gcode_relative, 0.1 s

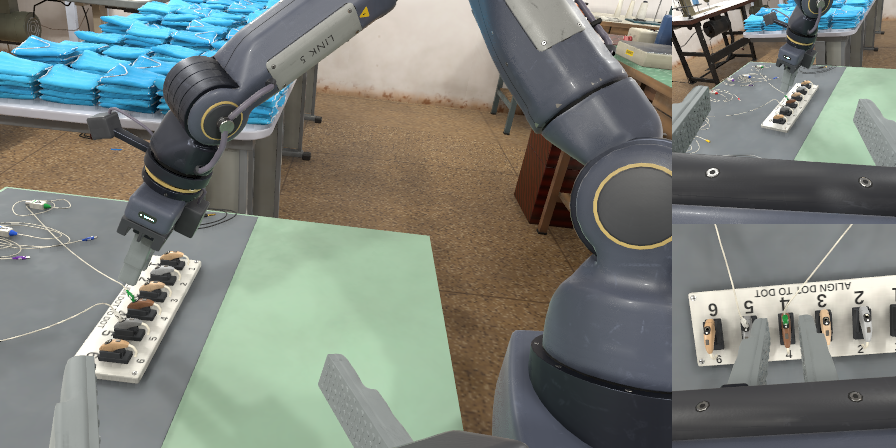R 548 -326 84, 39 -4 -92, -10 -99 0, 22. L 396 36 260, 36 -93 -7, -91 -34 -23, 110. Camera 369 224 448, -8 -88 -47, -99 4 10

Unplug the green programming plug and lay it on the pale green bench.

T1 G91 G1 X1.4 Y0.1 Z-1.9
